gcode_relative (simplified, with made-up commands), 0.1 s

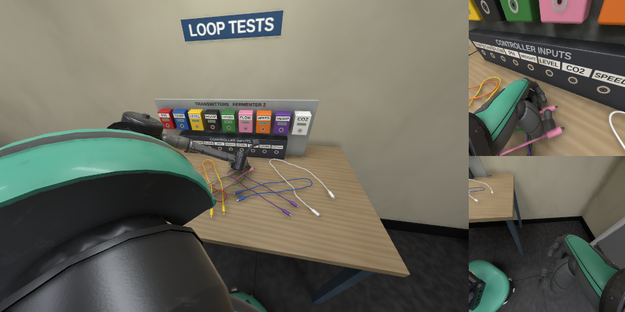R 343 -434 178, -23 39 -89, 97 17 -17, 12, tips 17 28 106, 18 66 108, 6 43 74, -10 40 66, -21 39 60. L 478 518 7, 52 -3 -86, -5 -100 0, 8, tips 18 -31 105, 18 -63 107, 6 -43 73, -10 -40 65, -21 -39 59. Base. Head 52 37. Camera 87 68 559, 45 63 -64, 78 -62 -6

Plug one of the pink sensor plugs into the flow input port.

T1 G91 G1 X0.0 Y0.0 Z0.0 A0.0 B0.0 C0.0 S12.1
T2 G91 G1 X0.8 Y-0.2 Z-3.3 A0.0 B0.0 C0.0 S9.4
T2 M100 (ring) -1.0 0.0 0.4
T2 M100 (little) -0.2 -1.0 0.5
